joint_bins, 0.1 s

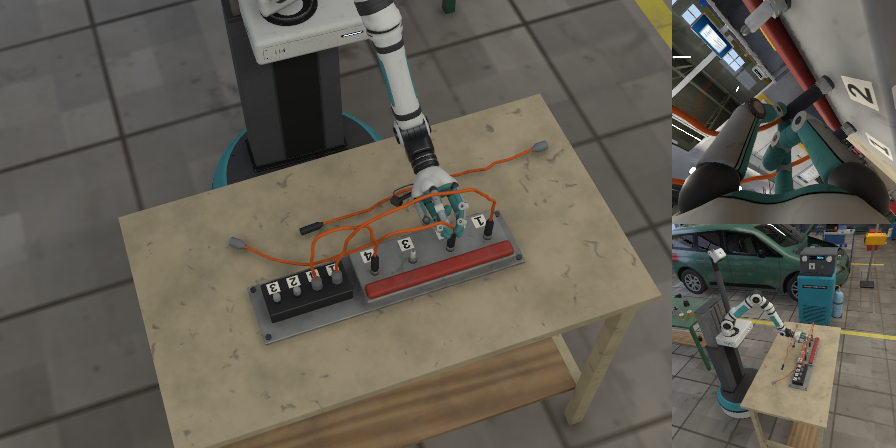R joints -22 46 112 24 -52 -99, 736 186 903, 96 4 -29, -4 100 0, 12, tips 0 -8 145, -20 7 93, 9 17 147, -8 12 145, -38 -13 147. Torso joints 654. Base. Camera 1724 -279 2618, -53 11 -84, 27 96 -4

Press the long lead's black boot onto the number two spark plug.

128 127 129 128 129 128 0 128 128 128 128 128 128 128 128 128 128 128 128 128 128 128 128 128 128 128
